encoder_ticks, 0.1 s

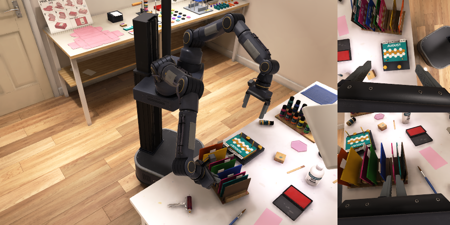R joints 37 62 -44 54 71 85 47, 493 -552 884, 47 54 -69, 76 -65 0, 10. L joints -35 67 -7 54 9 64 81, 536 -174 997, -7 -33 -94, -80 59 -14, 110. Torso joints 572. Base. Camera 623 -1262 1826, -35 69 -64, 89 45 0
2474,2750,1553,2667,2854,3014,2585,10,1646,2806,1970,2659,2149,2774,2972,110,572,0,0,2048

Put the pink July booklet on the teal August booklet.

2455,2775,1545,2673,2878,2993,2580,10,1646,2807,1970,2659,2150,2774,2972,110,572,0,0,2048
